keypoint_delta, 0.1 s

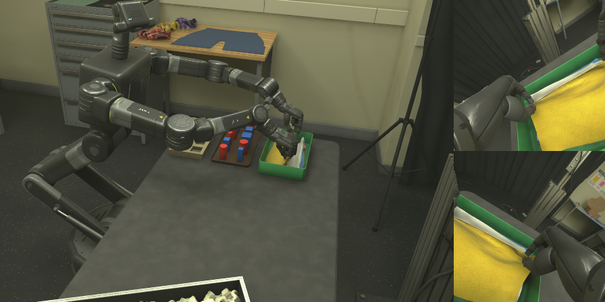R 274 859 1420, 19 98 7, 95 -17 -25, 0, tips 16 35 123, 17 49 123, 7 45 63, -10 43 56, -22 42 51. L 321 860 1612, 13 98 -17, -95 17 25, 0, tips 16 -39 123, 17 -54 124, 7 -45 63, -10 -43 56, -22 -42 51. Base. Camera 932, 2 51 86, 100 -4 0

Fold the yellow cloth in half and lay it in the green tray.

R509507497504499499504498499t501510497i501492497m500500501r500500500l500500500 L510507498498500500506498498t500489496i502510496m500501501r499500500l500500500 B500500500
